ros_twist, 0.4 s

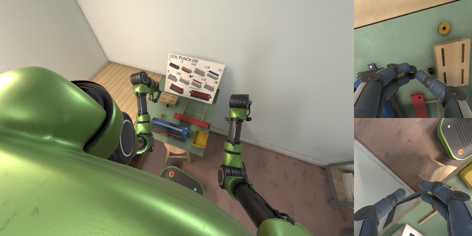R 591 -82 126, 0 0 -100, -87 50 0, 24, tips 0 -21 145, 12 20 147, -12 20 147. L 489 439 114, -3 -5 -100, 99 -15 -2, 9, tips 0 13 145, 12 -14 146, -12 -12 147. Base. Head 30 60. Camera 92 35 790, 43 25 -87, 50 -87 0

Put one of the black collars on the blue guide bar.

right_twist: {linear: {x: 0.000, y: 0.000, z: 0.000}, angular: {x: 0.00, y: 0.00, z: 0.00}}
right_gripper: {position: 0.025}
right_thumb: {thumb_x: 0.000, thumb_y: 0.000, thumb_z: 0.000}
right_index: {index_x: 0.000, index_y: 0.000, index_z: 0.000}
right_middle: {middle_x: 0.000, middle_y: 0.000, middle_z: 0.000}
left_twist: {linear: {x: -0.201, y: -0.096, z: 0.057}, angular: {x: 0.03, y: 0.03, z: -0.32}}
left_gripper: {position: 0.000}
left_thumb: {thumb_x: 0.000, thumb_y: 0.000, thumb_z: 0.000}
left_index: {index_x: 0.000, index_y: 0.000, index_z: 0.000}
left_middle: {middle_x: 0.000, middle_y: 0.000, middle_z: 0.000}
cmd_vel: {linear: {x: 0.000, y: 0.000}, angular: {z: 0.000}}
head: {pan: 0.00, tilt: 0.00}
